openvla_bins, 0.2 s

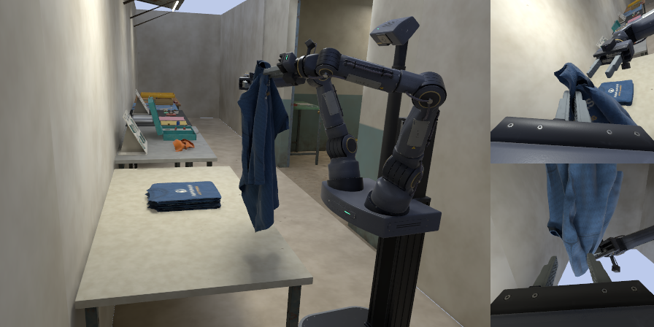R 35 -293 1457, 4 25 -97, 100 2 5, 52. L 78 -306 1322, -78 0 63, 56 45 70, 8. Base. Camera 706, 4 -97 -26

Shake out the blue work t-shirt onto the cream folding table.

128 132 112 128 127 128 121 128 128 128 128 128 128 11 128 128 128
